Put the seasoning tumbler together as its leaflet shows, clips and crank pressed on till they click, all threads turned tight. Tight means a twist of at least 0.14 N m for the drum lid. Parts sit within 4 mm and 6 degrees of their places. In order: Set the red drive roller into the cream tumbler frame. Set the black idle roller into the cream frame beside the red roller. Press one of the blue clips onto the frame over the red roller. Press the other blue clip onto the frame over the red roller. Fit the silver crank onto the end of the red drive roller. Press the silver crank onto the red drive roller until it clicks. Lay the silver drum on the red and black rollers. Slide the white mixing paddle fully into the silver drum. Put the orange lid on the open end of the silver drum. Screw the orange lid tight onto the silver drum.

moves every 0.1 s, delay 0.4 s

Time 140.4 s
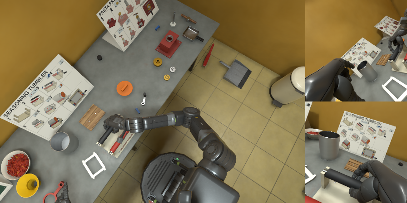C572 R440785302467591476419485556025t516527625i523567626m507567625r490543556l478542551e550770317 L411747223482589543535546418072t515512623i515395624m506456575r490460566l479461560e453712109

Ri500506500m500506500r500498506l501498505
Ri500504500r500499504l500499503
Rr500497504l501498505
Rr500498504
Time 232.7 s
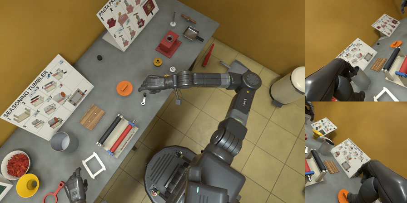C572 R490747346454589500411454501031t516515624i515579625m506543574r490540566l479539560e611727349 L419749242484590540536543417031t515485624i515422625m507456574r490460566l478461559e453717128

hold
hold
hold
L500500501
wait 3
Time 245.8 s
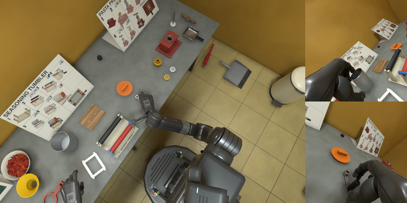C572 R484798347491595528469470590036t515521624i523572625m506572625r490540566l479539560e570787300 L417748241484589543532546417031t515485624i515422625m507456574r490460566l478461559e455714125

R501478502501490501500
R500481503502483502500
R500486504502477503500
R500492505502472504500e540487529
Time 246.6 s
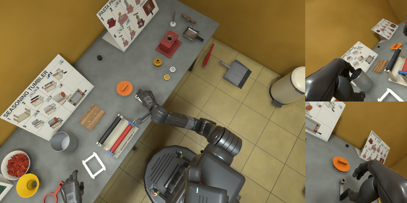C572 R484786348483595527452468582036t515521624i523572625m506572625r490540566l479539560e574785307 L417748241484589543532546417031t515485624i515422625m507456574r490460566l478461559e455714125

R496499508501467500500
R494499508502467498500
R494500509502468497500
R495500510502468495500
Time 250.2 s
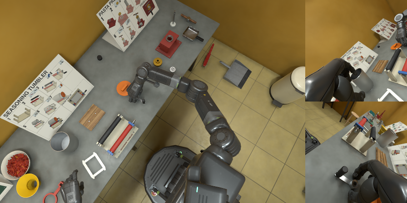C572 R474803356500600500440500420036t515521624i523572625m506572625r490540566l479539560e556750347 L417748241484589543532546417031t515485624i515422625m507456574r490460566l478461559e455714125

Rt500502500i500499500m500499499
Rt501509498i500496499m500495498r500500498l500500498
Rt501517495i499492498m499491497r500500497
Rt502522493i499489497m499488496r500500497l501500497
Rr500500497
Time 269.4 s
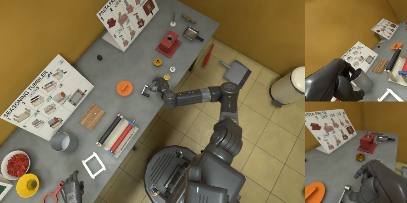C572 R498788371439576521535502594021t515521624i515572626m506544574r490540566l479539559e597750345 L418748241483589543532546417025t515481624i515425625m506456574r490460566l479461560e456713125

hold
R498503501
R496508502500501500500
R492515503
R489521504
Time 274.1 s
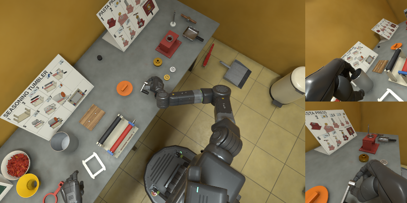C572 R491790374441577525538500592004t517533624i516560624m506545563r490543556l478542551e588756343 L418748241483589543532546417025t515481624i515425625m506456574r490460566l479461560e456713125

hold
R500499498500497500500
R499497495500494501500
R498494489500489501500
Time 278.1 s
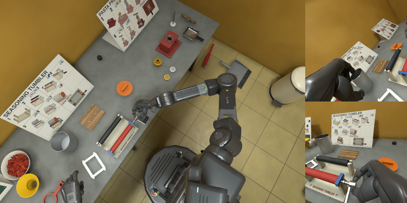C572 R477784321464575444416500555004t513533623i516559624m506545563r490543556l478542551e591739352 L418748241483589543532546417025t515481624i515425625m506456574r490460566l479461560e456713125

R500499500
hold
hold
R500499499
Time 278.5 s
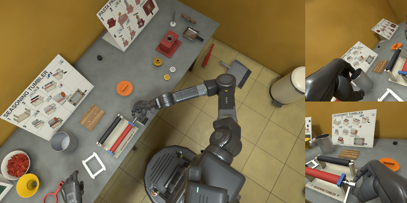C572 R476784319464575444416500555004t515533624i516559624m506545563r490543556l478542551e590740352 L418748241483589543532546417025t515481624i515425625m506456574r490460566l479461560e456713125

R499499498
R497500497
R496500496
R496500496
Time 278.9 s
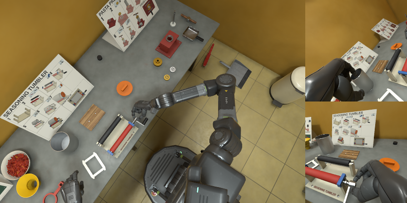C572 R476784319464575444416500555004t515533624i516559624m506545563r490543556l478542551e590741352 L418748241483589543532546417025t515481624i515425625m506456574r490460566l479461560e456713125

R497500495e496501501
R498500496
R498500497
R499500497500500500500
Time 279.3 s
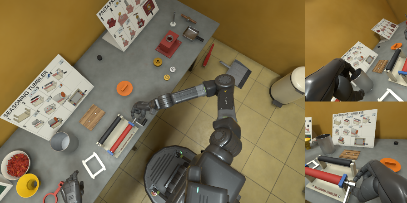C572 R475784318464575444416500555004t515533624i516559624m506545563r490543556l478542551e589742352 L418748241483589543532546417025t515481624i515425625m506456574r490460566l479461560e456713125

hold
R499500498
hold
hold
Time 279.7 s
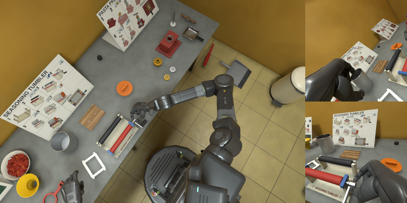C572 R474784317464575444416500555004t515533624i516559624m506545563r490543556l478542551e588742352 L418748241483589543532546417025t515481624i515425625m506456574r490460566l479461560e456713125

R498500497t504527489
R498501496
R497501495
R496502493
R495503492
R495504491
R494505491
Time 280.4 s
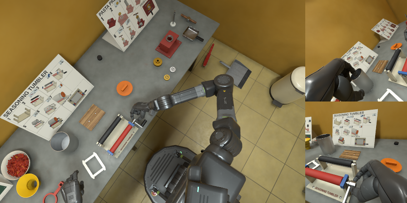C572 R474784317464575445416500555004t515533624i516559624m506545563r490543556l478542551e588742352 L418748241483589543532546417025t515481624i515425625m506456574r490460566l479461560e456713125

R494506491t505526489
R494506491
Rt506527489i505476489
Rt507528488i505475488
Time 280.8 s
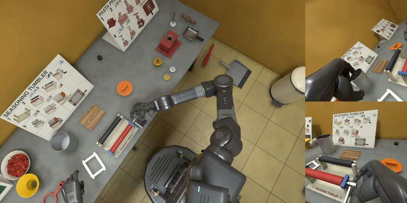C572 R474784317463575445417500555004t513533623i516559624m506545563r490543556l478542551e587743351 L418747241483589543532546417025t515481624i515425625m506456574r490460566l479461560e456713125

Rt507529488i505474488
hold
Rt507530487i505474487
R495506491i505475488
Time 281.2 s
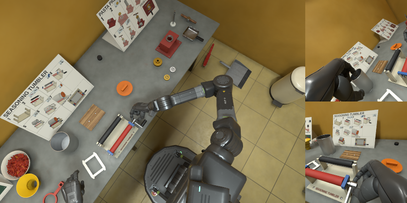C572 R474784316463575445417500555004t511533623i516558624m506545563r490543556l478542551e587743351 L418747241483589543532546417025t515481624i515425625m506456574r490460566l479461560e456713125

R494506490t507528488i504476488
Rt507527489i504476489
R494507490i504477489
R494506490t508528489i503476488
hold
R494507490i504475488
hold
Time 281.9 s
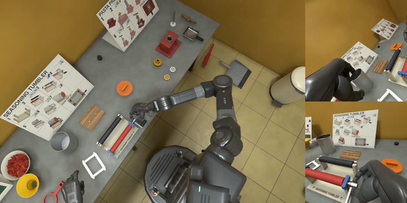C572 R473784316464575445417500555003t510533623i518558624m506545563r490543556l478542551e586744351 L418747241483589543532546417025t515481624i515425625m506456574r490460566l479461560e456713125

hold
R495506492i504476489
R497505494
R499504497t509527490i504477489
R500502499
R502501502t508526490
R503501503i504478490
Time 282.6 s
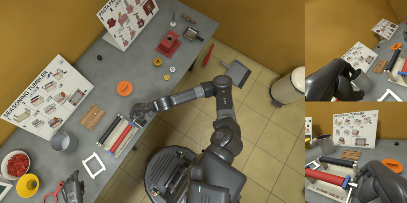C572 R473784316464575445417500555003t509533623i516558624m506545563r490543556l478542551e586744351 L418747241483589543532546417025t515481624i515425625m506456574r490460566l479461560e456713125

R503500504t507525490
R503500504
Rt506524491i504479491
hold
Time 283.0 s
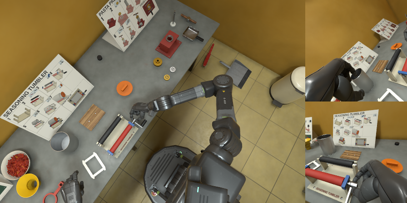C572 R473784316464575445416500555004t510533623i517558624m506545563r490543556l478542551e587743352 L418748241483589543532546418025t515481624i515425625m506456574r490460566l479461560e456713125

Rt505523492
Rt505522492i504480491
Rt505521493i503481492
R500500500t505518494i499484493
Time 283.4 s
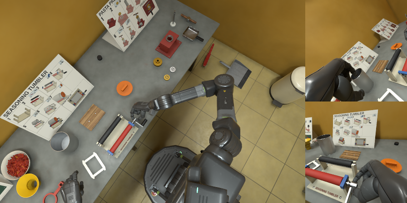C572 R474784317464575444416500555003t511533623i516558624m506545563r490543556l478542551e588742352 L418748241483589543532547418025t515481624i515425625m506456574r490460566l479461560e456713125

R498500498
R498501497t506517494i501485494
R497502496i503486494
R497502495t506517495
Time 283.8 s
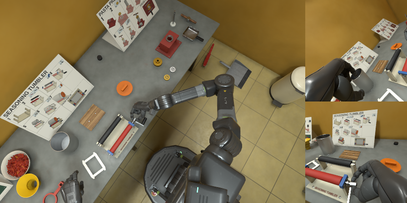C572 R475784318464575445416500555002t511534623i522557624m506545563r490543556l478542551e589741352 L418748241483589543532546418025t515481624i515425625m506456574r490460566l479461560e456713125

hold
Rt506521493i502483493
Rt506523491i502481492
Rt505525490i502480491
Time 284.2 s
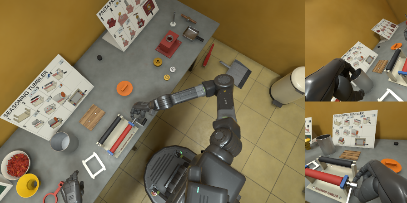C572 R474784317464575445416500555003t509533623i517557624m506545563r490543556l478542551e588742352 L418748241483589543532547417025t515481624i515425625m506456574r490460566l479461560e456713125

Rt504519494i502484494
Rt501506499i500494498
Rt500499500i499501500
Rt500498500i499501500
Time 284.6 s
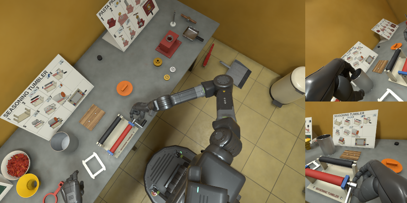C572 R474784317464575445416500555004t511533624i517557624m506545563r490543556l478542551e587743352 L418748241483589543532546417025t515481624i515425625m506456574r490460566l479461560e456713125

Rt501498500i500502500
Rt501498500i500503500
Rt502494500i500507500m500499502r500499501l500499501
Rt504492500i499510500m500499505r500499502
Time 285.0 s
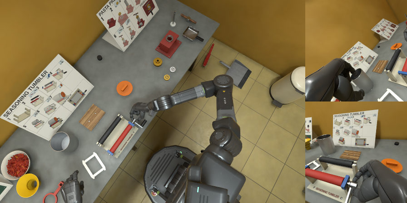C572 R474784317464575445416500555005t510531624i518558624m506545563r490543556l478542551e587743351 L418748241483589543532546417025t515481624i515425625m506456574r490460566l479461560e456713125

Rt505492501i498508501m500498507r500498506l501498505
Rt507494501i498504501m500499507r500499504l501499503
Rt507494501m500500506r500498506l501499506
Rt507495501r500499505
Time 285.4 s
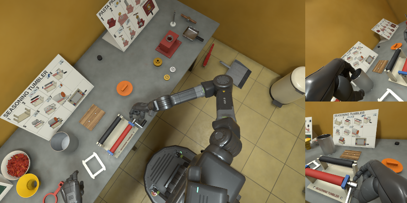C572 R474784316464575445416500555008t510530624i518561624m506545563r490543556l478542551e587743351 L418748241483589543532546417025t515481624i515425625m506456574r490460566l479461560e456713125

Rt508495501l500499504
R500498498m500500501r500500502
Rt508496501
R501497499498501500500t508496501
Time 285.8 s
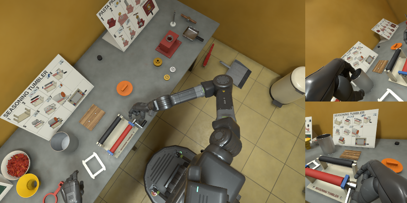C572 R474784317464575445416500555017t512524624i516570625m506543572r490541562l478540556e587743351 L418748241483589543532546417025t515481624i515425625m506456574r490460566l479461560e456713125

R502496501496501500500t508497501
R504496505493502500500t505498501
R506497510488504499500t497503500
R508499513482506499500t495504500
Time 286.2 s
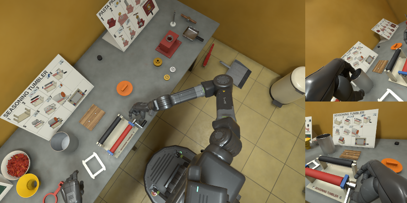C572 R474784317464575445416500555019t513523624i516570625m507543574r490540566l478539560e587743352 L418748241483589543532546417025t515481624i515425625m506456574r490460566l479461560e456713125

R508501513477507498500
R507504511474507498500
R505505508473508498500t499500500
R504507507472509498500
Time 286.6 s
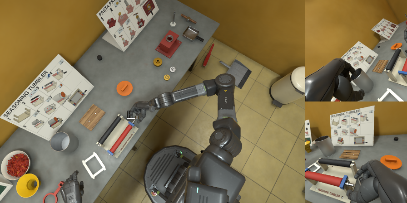C572 R475783318463569437418508557020t518522625i516570625m507543574r490540566l478539560e589741352 L418748241483589543532547418025t515481624i515425625m506456574r490460566l479461560e456713125

R504507506472509498500
R504508505472508499500
R504508503472508499500
R504507503474508498500
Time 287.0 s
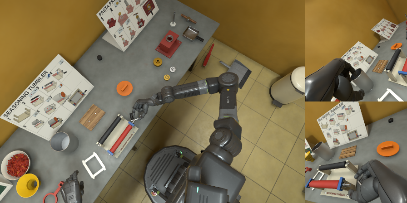C572 R477784322457545422425530559018t515524625i516570625m507543574r490540566l478539560e592738352 L418748241483589543532546417025t515481624i515425625m506456574r490460566l479461560e456713125

R503506502478507498500
R502504502484505499500
R501503501489503500500
R501501501
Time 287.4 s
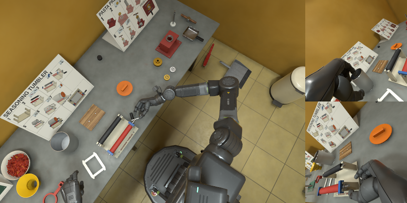C572 R479786323449516415432553551018t515524625i516570625m507543574r490540566l478539560e595743349 L418748241483589543532546417025t515481624i515425625m506456574r490460566l479461560e456713125

hold
hold
hold
R500499501502497501500t500498500i500502500
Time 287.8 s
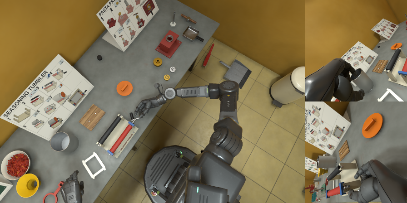C572 R479787324444500417436564543018t515524625i516570625m507543574r490540566l478539560e596748346 L418748241483589543532546417025t515481624i515425625m506456574r490460566l479461560e456713125

R499500502505494502500
R498500504509490505500
R498501506512486507500
R498502507516481509500
R497502508518478511500
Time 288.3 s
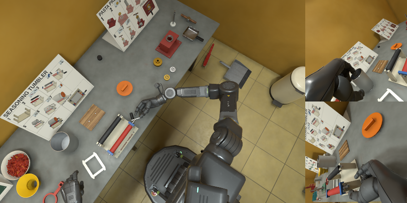C572 R479787324445500417436564543019t515523625i516570625m507543574r490540566l478539560e596749346 L418748241483589543532546417025t515481624i515425625m506456574r490460566l479461560e456713125

R497501508519477512500e473506503
R497501508520477512500
R498501507520477511500
R498501507520476511500
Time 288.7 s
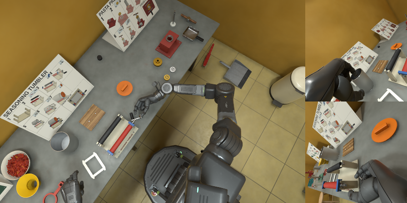C572 R479788326463511408421549537021t515522625i516572625m506543574r490540566l478539560e592752345 L418748241483589543532546417025t515481624i515425625m506456574r490460566l479461560e456713125

R498501506520476511500
R498501506520476512500
R498501506520477512500
R499501505520477512500
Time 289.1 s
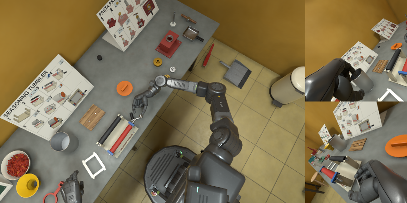C572 R479790329486529405407529523021t515522625i516572625m506543574r490540566l478539560e581754346 L418748241483589543532546417025t515481624i515425625m506456574r490460566l479461560e456713125

R499500504518479511500
R500500503515482509500
R500500503511487507500
R501500502508491504500
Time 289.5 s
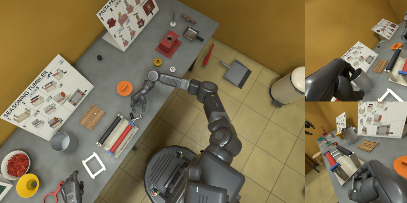C572 R479791332510556417401509493021t515522625i516572625m506543574r490540566l478539560e570753347 L418748241483589543532546417025t515481624i515425625m506456574r490460566l479461560e456713125

hold
R500499500502498501500
hold
hold
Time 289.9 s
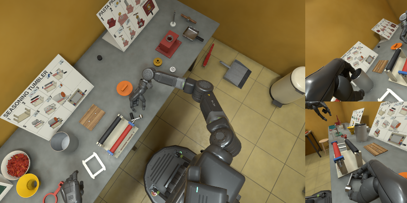C572 R479792333519570432404501474021t515522625i516572625m506543574r490540566l478539560e564751348 L417748241483589543532546417025t515481624i515425625m506456574r490460566l479461560e456713125

hold
hold
hold
R501499499
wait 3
R501503498
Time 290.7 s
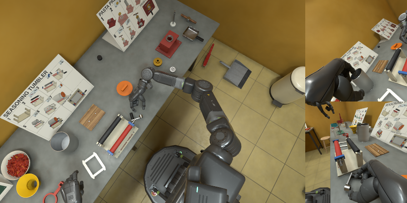C572 R479793334521573435405500469021t515522625i516572625m506543574r490540566l478539560e563751348 L417748241483589543532546417025t515481624i515425625m506456574r490460566l479461560e456713125

R502507496
R502513492
R503516490500499500500e502505497
R503519489e501505497
R503519490
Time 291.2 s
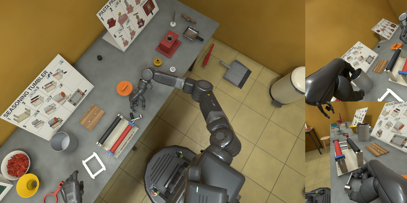C572 R479793333521573435405500470021t515522625i516572625m506543574r490540566l478539560e563751348 L417748241483589543532546417025t515481624i515425625m506456574r490460566l479461560e456713125

R502516492
R502511495
R501507498
R501504499
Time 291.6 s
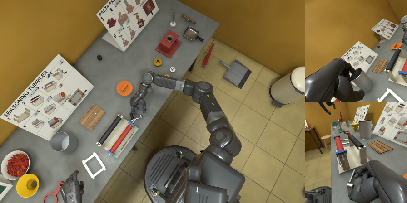C572 R480799330521573436405500469021t515522625i516572625m506543574r490540566l478539560e564753347 L418748241483589543532546417025t515481624i515425625m506456574r490460566l479461560e456713125

R501502499
hold
hold
Rt499507500i499495500
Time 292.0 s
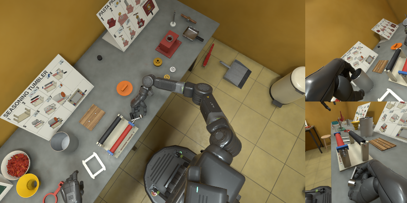C572 R480804328521573435405500469021t515522625i516572625m506543574r490540566l478539560e564755345 L418748241483589543532546417025t515481624i515425625m506456574r490460566l479461560e456713125

Rt499512500i500489500
Rt499507499i500495499
Rt500515496i502486496m500500498r500500498l501501498
Rt501523492i503479493m500500497r500500497
Rt500516495i502485496m500500497r500500497l501501497
Rt499508498i501492498m500500497r500500497
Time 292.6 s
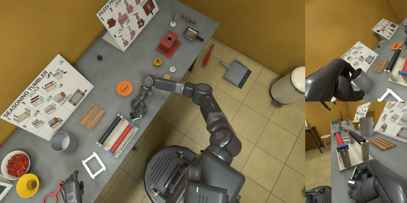C572 R480804327521573435405500469014t516527625i515568626m507543574r490540566l478539560e564755345 L418748241483589543532546417025t515481624i515425625m506456574r490460566l479461560e456713125

Rm500500497r500500497l500500498
Rt500509498m500500497r500500497l500500498
Rm500500497r500500497l500500498
hold
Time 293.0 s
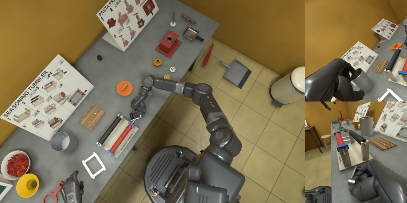C572 R481805327521573435405500469005t516532624i516562625m507543571r490540563l479540557e564755345 L418748241483589543532546417025t515481624i515425625m506456574r490460566l479461560e456713125

Rm500500497r500501497l500501498
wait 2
R501499500m500501498r499501499l500501498
R501497501
R502492501499501499500
R502486502499502497500r500502499
R501481503499504492500
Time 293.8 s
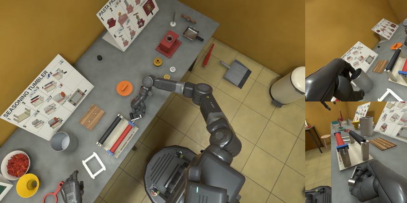C572 R481805327521573435405500469006t516532624i515563625m507544565r490541557l478541552e564755345 L418748241483589543532546417025t515481624i515425625m506456574r490460566l479461560e456713125

R501478503498507487500
R501476503497510482500t500511497i502489497
R502477503496513478500t500513496i502486496
R500479503496514476500t500515495i502484495
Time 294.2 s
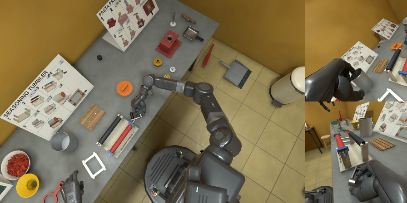C572 R481802328522572435405502470007t516532624i515563625m507545563r490542556l478542551e565754346 L417748241483589543532546417025t515481624i515425625m506456574r490460566l479461560e456713125

R500484503496514474500t501517494i503482494
R500489502495514474500t501519493i503480493
R500492501495514474500t502520493i504479492
R500494500496515474500t501519493
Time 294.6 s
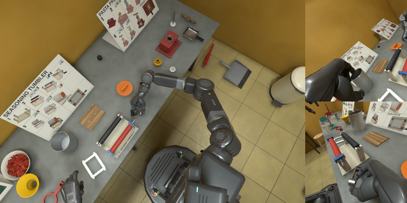C572 R482794329529565430404522481006t516533624i515563625m507545563r490543556l478542551e565749349 L417748241483589543532546417025t515481624i515425625m506456574r490460566l479461560e456713125

R500494500496514474500
R500495501496514474500e487490503
R500495501496514474500e487490502
R499496499496515474500
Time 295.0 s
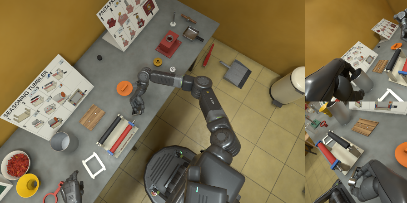C572 R482788329535550420415553496005t516534624i515563625m507545563r490543556l478542551e561745351 L417748241483589543532546417025t515481624i515425625m506456574r490460566l479461560e456713125

R498498496496514475500
R497501493496513476500
R495502491497511479500
R495503491497509484500
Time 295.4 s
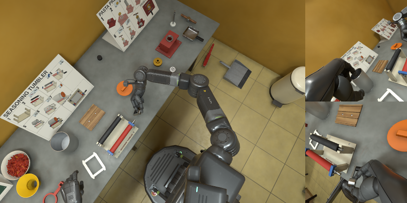C572 R481786329532532411443582509005t516534624i517563625m507545563r490543556l478542551e556742352 L417748241483589543532546417025t515481624i515425625m506456574r490460566l479461560e456714125

R496502493498506489500
R498501496499504493500
R499500498t503519493
hold
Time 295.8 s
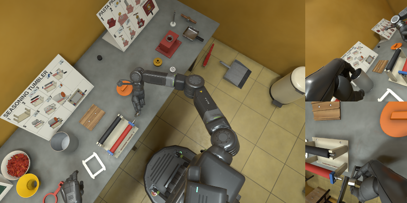C572 R479786326525519405473596512005t516534624i517563625m507545563r490543556l478542551e551741350 L417748241483589543532546417025t515481624i515425625m506456574r490460566l479461560e456713125

hold
hold
R501499498501500500500
R501498496502500499500
